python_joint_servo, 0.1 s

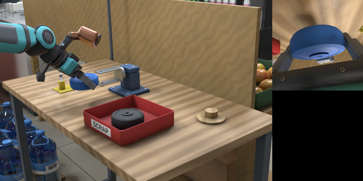R joints -44 -26 132 -23 37 35, 428 280 80, 61 25 -75, -38 92 0, 98. Camera 330 -959 481, 21 92 -34, 97 -23 -4
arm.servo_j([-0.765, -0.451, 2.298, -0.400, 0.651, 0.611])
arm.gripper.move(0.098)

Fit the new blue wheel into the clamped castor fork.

arm.servo_j([-0.747, -0.418, 2.286, -0.415, 0.605, 0.604])
arm.gripper.move(0.088)
